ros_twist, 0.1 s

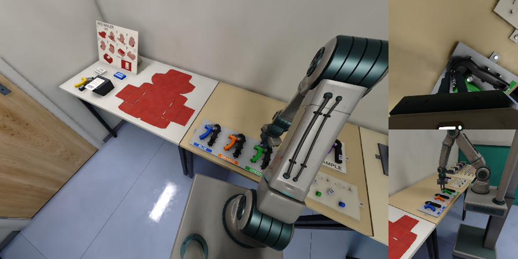R 455 -89 853, 0 -2 -100, -91 -40 1, 14. Base. Camera -9 170 1563, 53 16 -84, 29 -96 0

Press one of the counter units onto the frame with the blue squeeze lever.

twist: {linear: {x: -0.036, y: -0.069, z: 0.108}, angular: {x: 0.00, y: 0.01, z: 0.04}}
gripper: {position: 0.032}
cmd_vel: {linear: {x: 0.000, y: 0.000}, angular: {z: 0.00}}
